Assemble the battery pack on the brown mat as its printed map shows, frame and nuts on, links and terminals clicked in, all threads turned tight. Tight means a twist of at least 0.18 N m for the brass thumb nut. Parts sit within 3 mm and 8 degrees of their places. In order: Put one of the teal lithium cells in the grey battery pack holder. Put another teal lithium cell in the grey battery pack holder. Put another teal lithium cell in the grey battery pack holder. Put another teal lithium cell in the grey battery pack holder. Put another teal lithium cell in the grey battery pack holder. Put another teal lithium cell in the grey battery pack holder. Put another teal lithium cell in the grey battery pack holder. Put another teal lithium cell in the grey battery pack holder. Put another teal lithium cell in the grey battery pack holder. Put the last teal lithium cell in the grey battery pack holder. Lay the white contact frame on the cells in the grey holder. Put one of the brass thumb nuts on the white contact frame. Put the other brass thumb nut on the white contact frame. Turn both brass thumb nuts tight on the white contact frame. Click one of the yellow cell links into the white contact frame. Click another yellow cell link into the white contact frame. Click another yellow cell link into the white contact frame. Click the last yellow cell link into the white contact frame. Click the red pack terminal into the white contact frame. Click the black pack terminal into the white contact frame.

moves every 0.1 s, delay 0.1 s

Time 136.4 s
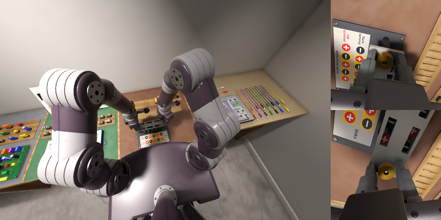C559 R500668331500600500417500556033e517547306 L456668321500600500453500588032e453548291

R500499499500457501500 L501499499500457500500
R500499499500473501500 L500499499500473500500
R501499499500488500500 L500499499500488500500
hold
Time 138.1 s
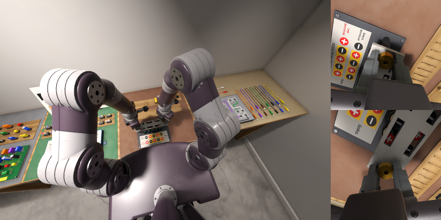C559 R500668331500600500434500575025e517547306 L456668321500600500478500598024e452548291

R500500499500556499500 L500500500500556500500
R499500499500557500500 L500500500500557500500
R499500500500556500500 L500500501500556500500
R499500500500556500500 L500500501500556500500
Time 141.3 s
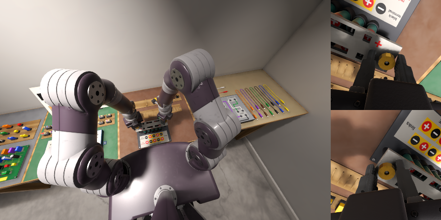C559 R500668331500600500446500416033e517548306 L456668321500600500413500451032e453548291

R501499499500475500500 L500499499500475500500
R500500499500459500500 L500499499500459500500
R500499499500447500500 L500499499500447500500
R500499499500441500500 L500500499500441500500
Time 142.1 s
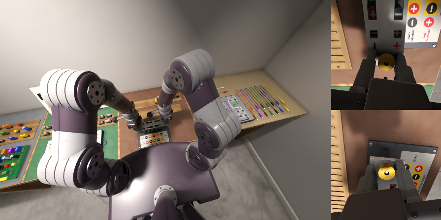C559 R500668331500600500567500426033e517548306 L456668321500600500524500403033e453548291

R500500499500439500500 L500499499500439500500
R500499499500439500500 L500499499500440500500
R500499499500439500500 L500499499500440500500
R500499499500440500500 L500500499500440500500
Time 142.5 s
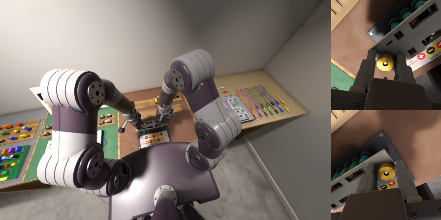C559 R500668331500600500600500505033e517548306 L456668321500600500590500457033e453548290

R500499499500440500500 L500500499500439500500
R500499499500439500500 L500499499500438500500
R501499499500439500500 L501499499500439500500
R501499499500440500500 L501499499500440501500
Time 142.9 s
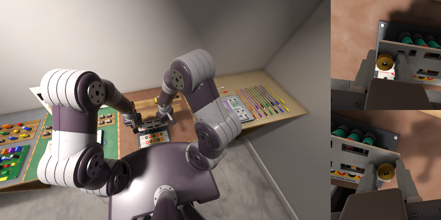C559 R500668331500600500562500579033e517548306 L456668321500600500591500541033e453548291

R500500499500439500500 L500499499500439501500
R500500500500439500500 L500499499500439500500
R500499499500439500500 L500499499500439500500
R500499499500439500500 L500499499500439500500
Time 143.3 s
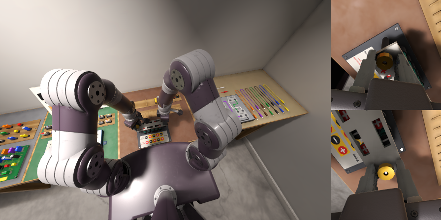C559 R500668331500600500479500598033e517548306 L456668321500600500528500596033e453548291

R500499499500439500500 L501499499501439500500
R501499499500439500500 L501500499501439501500
R501499499500441501500 L500500499500442501500
R501500499500451501500 L500499499500451500500
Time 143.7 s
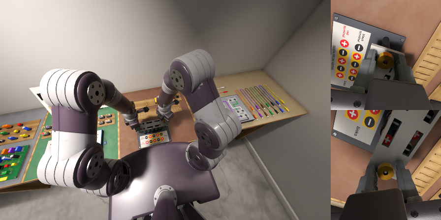C559 R500668331500600500412500547033e517548306 L456668321500600500444500583033e453548291

R500500499500465500500 L500499499500464500500
R500499499500480500500 L500499499500480500500
hold
hold
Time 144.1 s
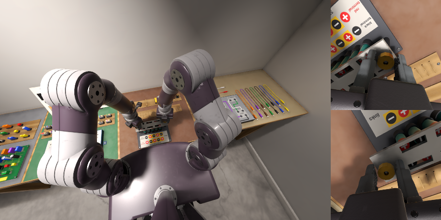C559 R500668331500600500400500505033e517548306 L456668321500600500414500551032e453548291

hold
R500499499500500500489 L501500499500500500489
hold
hold
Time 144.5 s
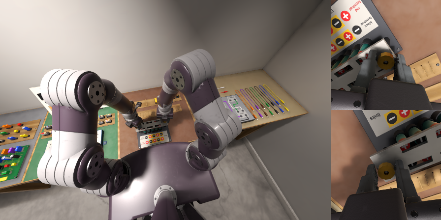C559 R500668331500600500400500505025e517548306 L456668321500600500414500551024e453548291

L500499499
R500500499500506500500 L500499499500506500500
R500500499500517500496 L500499499500517500496
R500500499500531500500 L500499499500531500500
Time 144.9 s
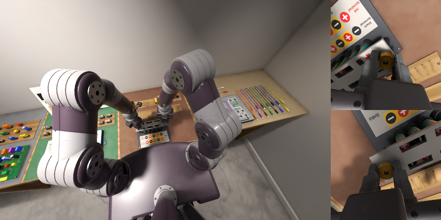C559 R500668331500600500401500515025e517548306 L456668321500600500420500560025e452548291

R500500499500545500500 L500499499500545500500
R500500499500553499500e498499503 L500499499500553500500
R500500499500556499500 L500499500500556499500
R500500499500556499500 L500499500500556499500
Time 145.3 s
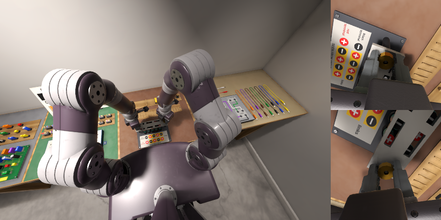C559 R500669331500600500434500575025e517548306 L456669321500600500478500597025e453549292

R500500499500557500500 L500499500500556500500
R500500500500556500500 L500499500500556500500
R500500500500556500500 L500499501500556500500
R500500500500556500500 L500499501500556500500
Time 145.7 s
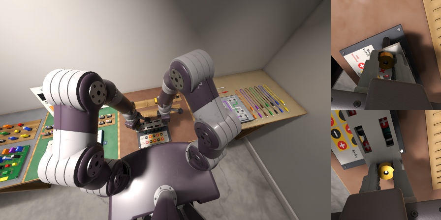C559 R500669331500600500509500600025e517548307 L456669321500600500554500584025e453549292

R500500500500557500500 L500499501500557499500
R500500500500556500500 L500499501500556499500
R500500500500556500500 L500499502501556500500
R500500500500556499500 L501499502501556500500
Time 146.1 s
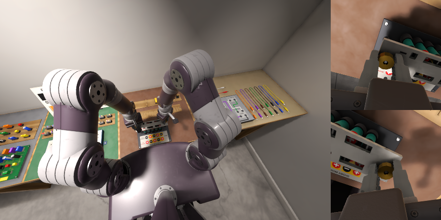C559 R500669331500600500578500562025e517548307 L456669321500600500598500518025e453549292

R500500500500556499500 L501499502501556500500
R500500500500555500500 L501499502500556499500
R500500500501556500500 L501499502500556499500
R500500500501556500500 L502499502501556499500
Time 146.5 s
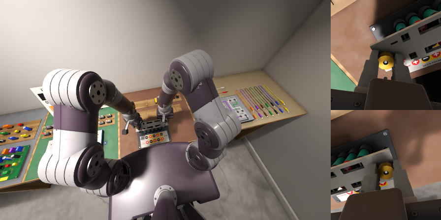C559 R500669331500600500599500487025e517549307 L456669321500600499581500442025e453549292

R500500500501556500500 L502499502501556499500
R500500500500556500500 L502499501501556500500
R501500500500556500500 L502499501501555500500
R501500500500557500500 L502499501500556499500
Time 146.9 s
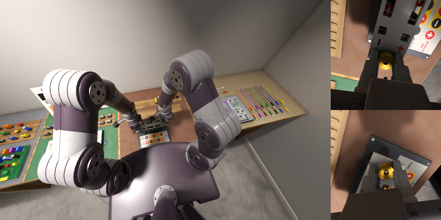C559 R500669331500600500559500420025e517549306 L456669321499600500515500401025e453549291

R501500500501556500500 L503499501500556499500
R501500500501556500500 L502499500500557499500
R501500500501556500500 L502499500500557500500
R501500500500550500500 L502499500500550500500
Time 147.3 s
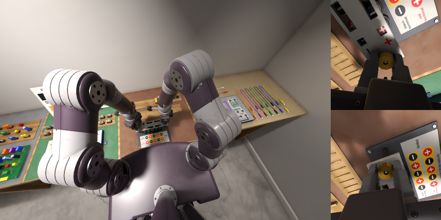C559 R500669331500600500483500401025e517549306 L456669321500600500438500421025e453549291

R501500500500540500500 L502499500500539499500
R501500500500526500500 L502499500500525499500
L502499499500512499500
hold
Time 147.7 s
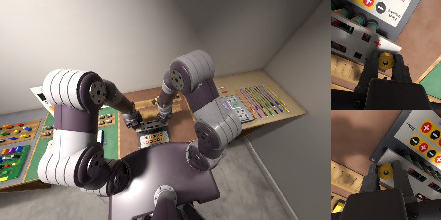C559 R500669331500600500446499416025e517549306 L456669321500600500413500452025e453549292

R501499500500500500500
hold
hold
R501499500501499500510 L502499499500499500510
R501499500501499500508 L502499499500499500508
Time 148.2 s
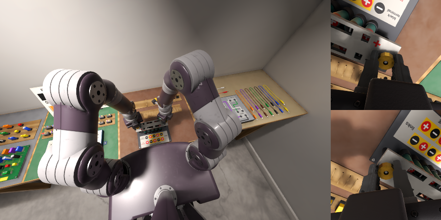C559 R500669331500600500445500416033e517549306 L456669321500600500412500452035e453549291

R501500499
hold
R500499499500494500500 L500499499501494500500
R500499499500482500500 L500499499501482500500
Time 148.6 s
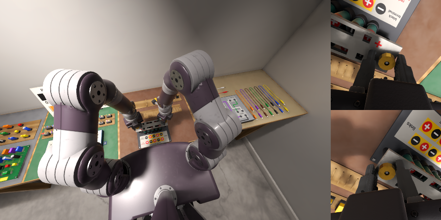C559 R500669331500600500448500414033e517549306 L456669321500600500414500449032e453549291

R500499499500467500500 L500500499500467500500
R500499499500453500500 L500500499500453500500
R500499499500444500500 L500499499500444500500
R500500499500441500500 L500499499500441500500
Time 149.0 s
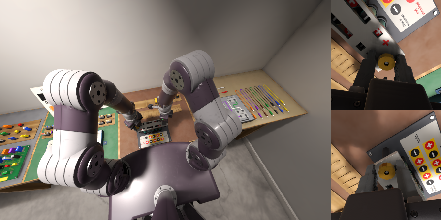C559 R500669331500600500507500400033e517549306 L456669321500600500459500409032e453549291

R501500499500440500500 L500499499500440500500
R501499499499441500500 L501499499500441500500
R501499499499440500500 L501499499500440500500
R500499499500441501500 L500499499500441500500
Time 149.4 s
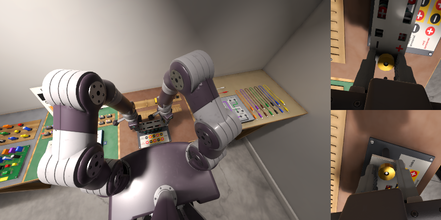C559 R500669331500600500580500440033e517549306 L456669321500600501542500409032e453548291

R500499499500440501500 L500500499500440500500
R500499499500441500500 L500500499500440500500
R500500499500440500500 L500499499499440500500
R500500499500440500500 L500499499499440500500
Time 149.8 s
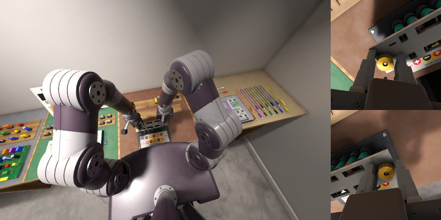C559 R500669331500600500598500521033e517549306 L456669321500600500596500473032e453549291

R501499499500440500500 L501499499500440500500
R501499499500440500500 L501499499500440501500
R501499499500440500500 L500499499500440501500
R500500499500440500500 L500500499500440500500
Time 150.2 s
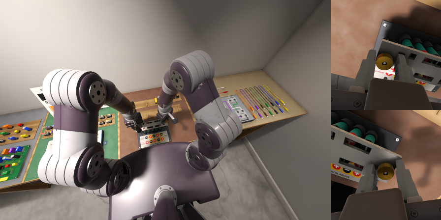C559 R500669331500600500548500588033e517549306 L456669321500600500584500555032e453549291

R500499499500440500500 L500500499500440500500
R500499499500440500500 L500499499500440500500
R500499499500440500500 L501499499500440500500
R500500499500440501500 L501499499501441501500
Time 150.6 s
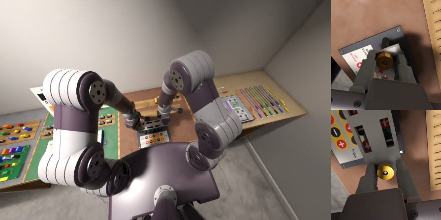C559 R500669331500600500465500594033e517549306 L456669321500600500513500599032e453549291

R500499499500447501500 L500499499500447501500
R501499499500458500500 L500499499500458500500
R501499499500473500500 L500500499500473500500
R500500499500488500500 L500500499501488500500
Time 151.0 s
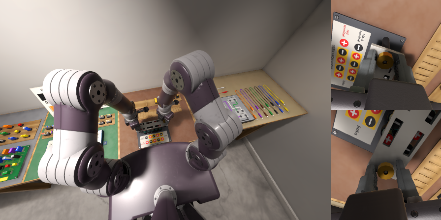C559 R500669331500600500417500556033e517549306 L456669321500600500454500589032e453549291

R500500499500497500500
L501499499500500500500
hold
hold
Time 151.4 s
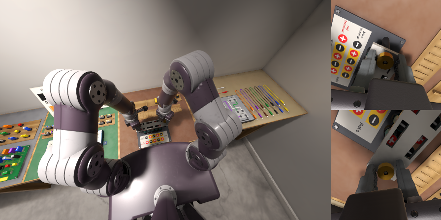C559 R500669331500600500416500554033e517549306 L456669321500600500451500587032e453549291

R500499499500500500467 L500499499500500500467
hold
hold
hold
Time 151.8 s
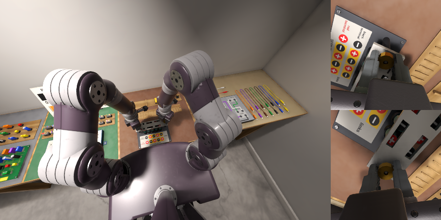C559 R500669331500600500416500554024e517549306 L456669321500600500451500587024e453549292

R500499499501506500500 L500499500501506500500
R500499499501517500500 L500499500501517500500
R500499499500532500500 L500499500500532500500
R500499499500546500500 L500499500500546500500
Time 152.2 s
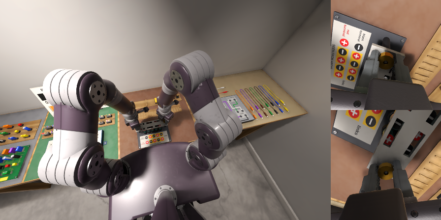C559 R500669331500600500431500572024e517549306 L456669321500600500473500596024e453549291

R500499499500555500500 L500499500500555500500
R500499499500557500500 L500499500500558500500
R500499500500558500500 L500499500500558500500
R500499500500557500500 L500499501500558499500
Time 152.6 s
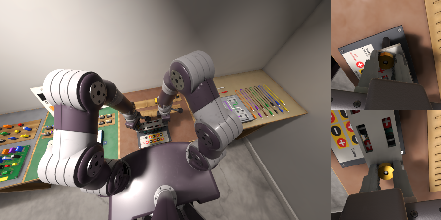C559 R500669331500600500504500600024e517549306 L456669321500600500550500587024e453549291

R500499500500557500500 L500499501500558499500
R500499500500557499500 L500499501500558500500
R500499500500558499500 L500499502501558500500
R500499500500558500500 L501499502501558500500
